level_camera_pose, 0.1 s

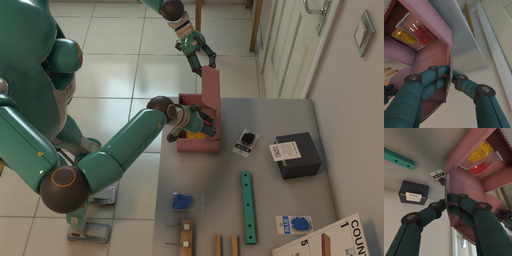R 49 903 682, 54 75 37, -59 3 81, 0, tips 0 -8 145, 12 6 146, -12 8 146. L 58 909 908, 51 76 -41, 64 -2 77, 0, tips 0 9 145, 12 -5 146, -12 -7 146. Base. Camera 1073, 0 80 60, 100 0 0
R512726421554575537441503581000t500500500i500500500m500500500 L514727477551576459564498577000t500500500i500500500m500500500 B500500500

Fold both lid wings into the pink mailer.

R511726424562575524461503592001t500515492i500491495m500491496 L513727474559575472544499590000t500485493i500510496m500509496
